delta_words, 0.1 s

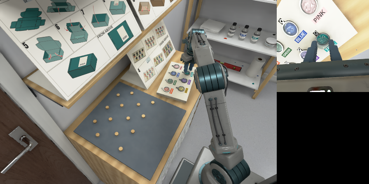R 273 709 780, -1 100 1, 90 0 44, 27. Base. Camera 763, -3 76 65, 100 4 0

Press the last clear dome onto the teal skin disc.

R down 11 close 9 B500500500
